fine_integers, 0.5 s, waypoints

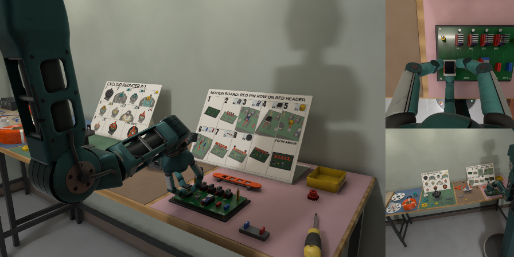R 494 23 35, 38 -3 -93, -54 -82 -20, 19, tips 0 -21 152, 18 11 152, -10 6 148. Base. Camera -184 -436 414, 82 52 -24, 53 -85 -2
49358,2259,3502,-28549,9112,-5715,1946,0,-2114,15173,1849,1067,15168,-1005,580,14844,0,0,0

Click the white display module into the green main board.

49268,2186,3069,-28026,8903,-7513,462,0,-1209,14770,892,63,14611,-1107,602,14890,6,0,1
